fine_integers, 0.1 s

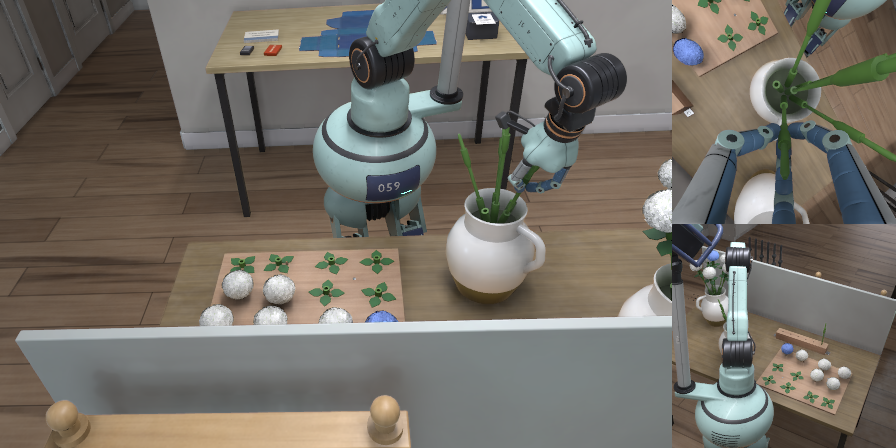R 447 116 319, -35 -4 -93, -21 98 4, 7, tips 0 -13 146, 12 7 146, -7 4 144. Base. Camera 1179 -424 930, -76 18 -63, 28 96 -6
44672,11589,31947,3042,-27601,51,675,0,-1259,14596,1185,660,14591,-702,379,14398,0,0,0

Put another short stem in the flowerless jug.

44459,11524,31447,3041,-27603,52,0,200,748,13481,-1003,-1437,12691,-77,-24,14010,4,0,0
